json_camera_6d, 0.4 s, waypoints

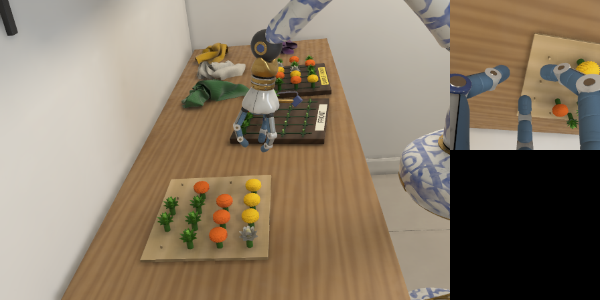R 82 -21 1263, -6 89 45, -45 38 -81, 42, tips 0 -29 147, 25 14 147, -25 14 147. Base. Camera 663, -11 -88 -45
{"arm": {"position": [0.082, -0.021, 1.263], "rotation": [0.892, 0.248, -0.379, -0.449, 0.375, -0.811], "gripper": 0.042, "thumb": [0.000, -0.029, 0.147], "index": [0.025, 0.014, 0.147], "middle": [-0.025, 0.014, 0.147]}, "base": [0.000, 0.000, 0.000]}

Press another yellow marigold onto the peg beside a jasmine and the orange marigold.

{"arm": {"position": [0.066, 0.049, 1.176], "rotation": [0.895, 0.250, -0.369, -0.441, 0.372, -0.817], "gripper": 0.042, "thumb": [0.000, -0.029, 0.146], "index": [0.026, 0.015, 0.147], "middle": [-0.025, 0.014, 0.147]}, "base": [0.000, 0.000, 0.000]}
